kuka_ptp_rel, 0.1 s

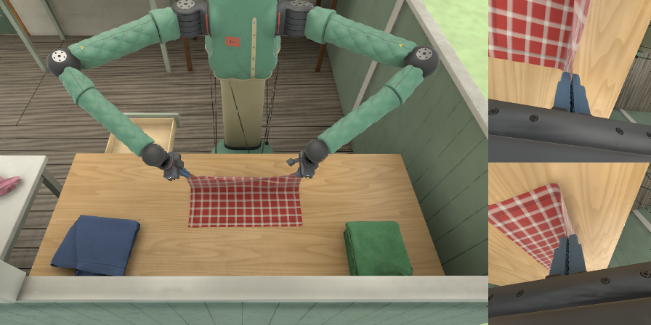R joints 90 60 -112 112 110 -54 130, 656 -243 983, -14 47 -87, -99 -3 15, 2. L joints 99 54 -122 115 97 -61 -35, 649 247 981, -14 -17 -98, -99 1 14, 2. Torso joints 815. Base. Camera 1388 1 2116, -57 0 -82, 0 100 1

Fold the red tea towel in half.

R: PTP_REL {A1 -0.36, A2 -1.44, A3 0.30, A4 -2.67, A5 2.45, A6 -1.88, A7 -0.75}
R: GRIP(0.0)
L: PTP_REL {A1 -0.60, A2 -1.25, A3 0.39, A4 -2.59, A5 2.41, A6 -1.39, A7 -1.75}
L: GRIP(0.0)
